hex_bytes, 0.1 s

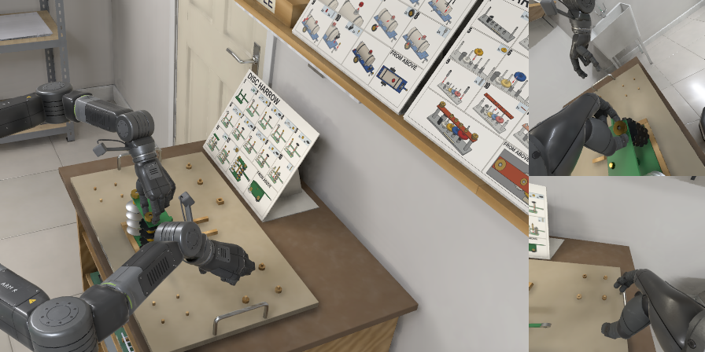R 0 995 1074, -6 91 42, 99 0 13, 69, tips 15 5 124, 24 89 125, 6 89 125, -10 41 66, -21 39 60. L -185 1006 1260, 0 100 1, -60 -1 80, 15, tips 17 -26 125, 16 -66 125, 7 -45 63, -9 -41 58, -22 -42 51. Base. Camera 1157, 5 56 82, 100 -9 0

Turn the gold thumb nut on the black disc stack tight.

8008008008008008004698008008008008008008008008008008008008008008008018028097FC8035CCD06800800800800800800800800800800800800800800800800800800
